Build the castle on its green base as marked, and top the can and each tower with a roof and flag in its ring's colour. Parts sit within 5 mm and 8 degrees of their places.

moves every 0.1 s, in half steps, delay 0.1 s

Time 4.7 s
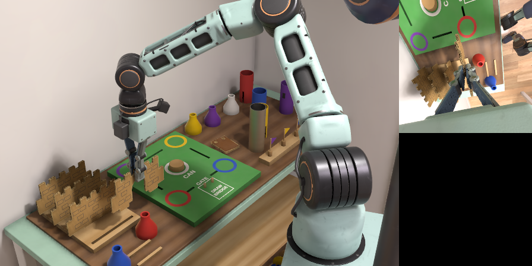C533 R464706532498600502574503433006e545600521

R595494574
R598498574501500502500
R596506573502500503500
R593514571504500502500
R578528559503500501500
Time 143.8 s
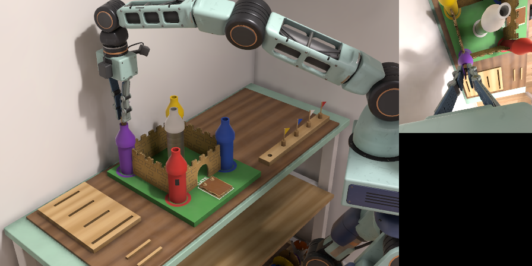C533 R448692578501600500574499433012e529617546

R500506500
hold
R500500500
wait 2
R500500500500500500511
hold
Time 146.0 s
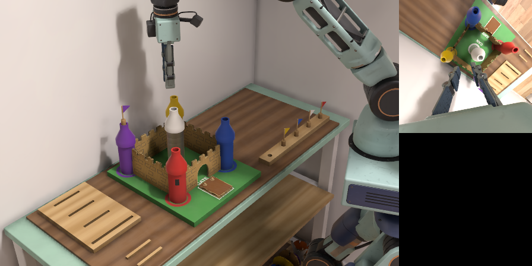C533 R483673594500600500511500401032e551586541

R614526552501566497500e531476492
R613530550501564497500
R611532551502564499500
R611534551502566499500
R611534551500564500500
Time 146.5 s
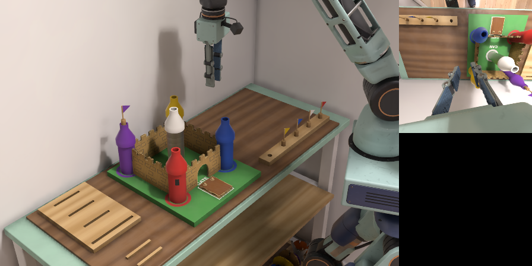C533 R514681608500600500451500413032e560579540

R612536553499564498500
R612534553501564497500
R614530552502566499500e495508525
R613526550502566499500
R614524552502566499500
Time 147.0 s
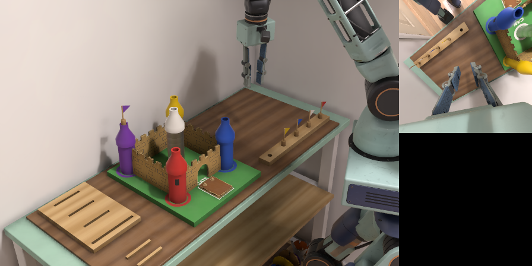C533 R541689621500600500412500452032e562579547

R614526552500566500500
R613530550500564500500
R611534551502564499500
R608538551502564499500
R610542550500564500500e497546579
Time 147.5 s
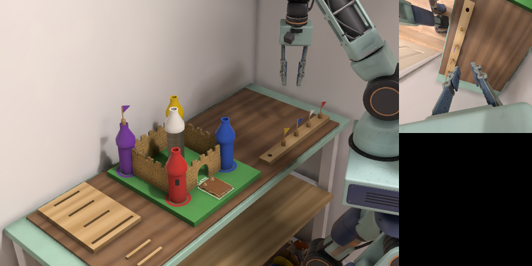C533 R575698636500600500402500519032e561584562

R600552546500558500500
R589562540502550499500
R562562528502536499500
R530554513502518499500
R508538504502506499500
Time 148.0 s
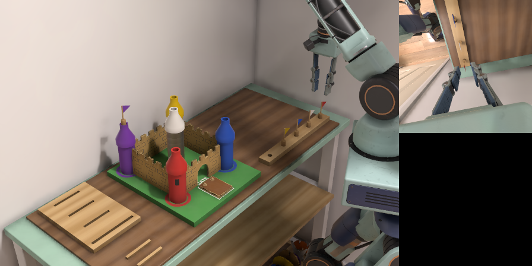C533 R599711647499600500422500562032e563597583

R500516500
hold
hold
R500500500
R500502500
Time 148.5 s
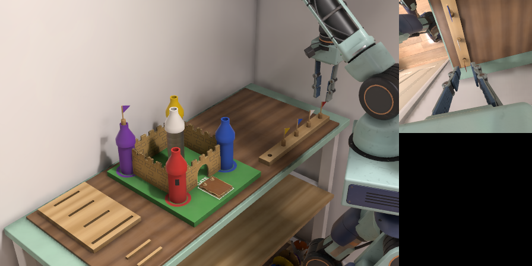C533 R601718648500600500425500566032e563599586

R498508494
R496518491
R496534491499502498500
R499548496
R500556500500500500500
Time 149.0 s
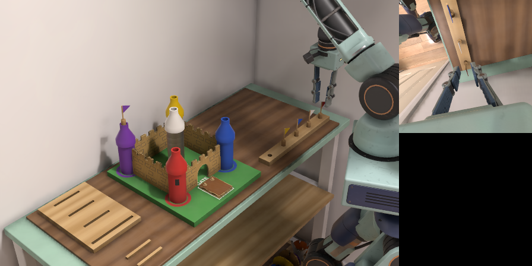C533 R600723647500600500426501567032e562601586

R500554500e497532524
R500542500
R500526500500500500477
R500512500
hold
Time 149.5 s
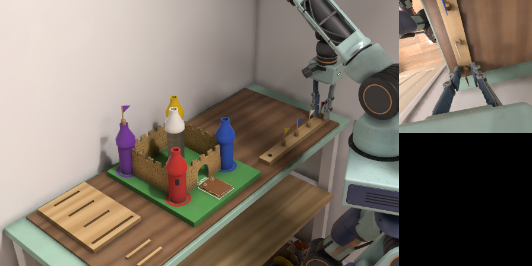C533 R601734647500600499426501567029e562608592

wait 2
R500500500
R500498500500500500497
R500486500500500500497
R500468500500500500505
R496446498
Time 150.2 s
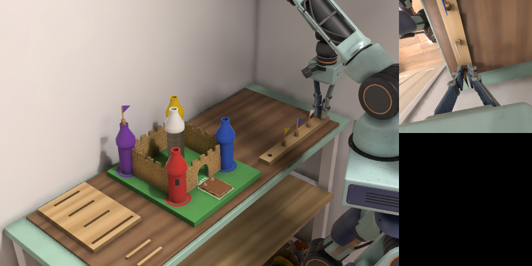C533 R601733647500600499426500567012e562607591

R490426492
R474408479500500500500
R456402462e481440417
R436412444e475444401
R421430432e478450395
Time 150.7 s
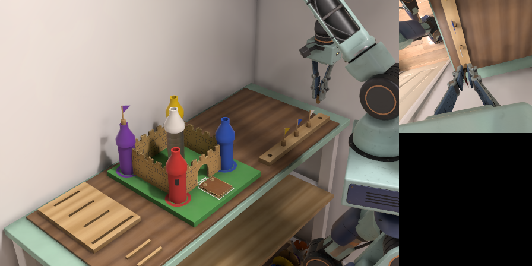C533 R595712642500600501426500567012e560594577

R411442424e482456390
R408454419e487464391
R407466418e491472396
R404472417498500501500e495480398
R403474416e498486400
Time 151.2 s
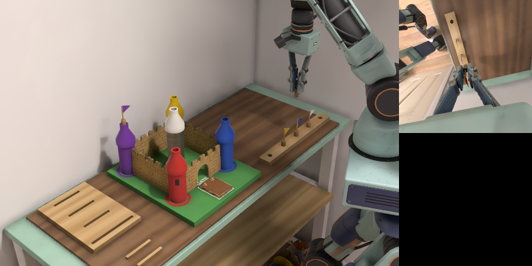C533 R572697622501600501426500567012e556583547

R403476416e503492404
R404478417e505496410
R403476416e506500415
R404474417e507504421
R404474417e509508427
